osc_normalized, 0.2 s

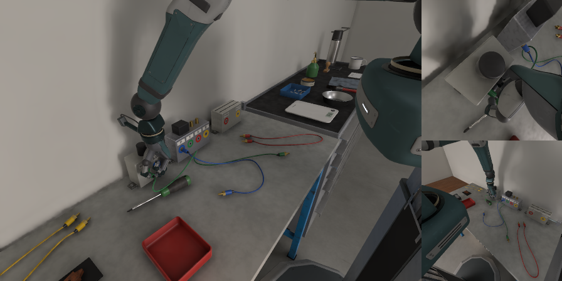R 632 126 39, 11 58 -81, -21 -78 -59, 5, tips 12 33 106, 18 61 108, 6 45 63. Base. Camera 247 515 504, 35 -76 -54, -91 -41 -2

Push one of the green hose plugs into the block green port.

[-0.043, 0.009, 0.011, 0.021, -0.108, -0.077, 0.86, 0.005, 0.003, -0.008, 0.000, 0.000, 0.000, 0.000, 0.000, 0.000, 0.000, 0.000, 0.000]
